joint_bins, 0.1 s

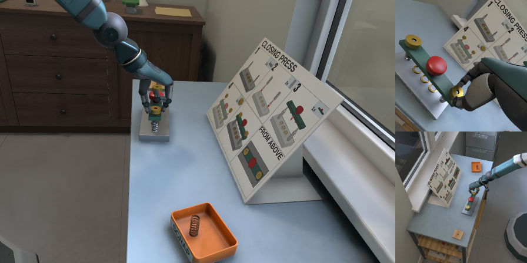R joints 15 28 107 8 0, 629 -132 96, 0 0 -100, 97 -25 0, 13, tips 13 27 125, 16 65 125, 6 44 70. Torso joints 485. Camera 287 -837 502, 49 71 -51, 85 -51 10

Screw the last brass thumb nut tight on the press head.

128 128 128 128 128 41 128 125 128 128 130 128 128 128 128 128
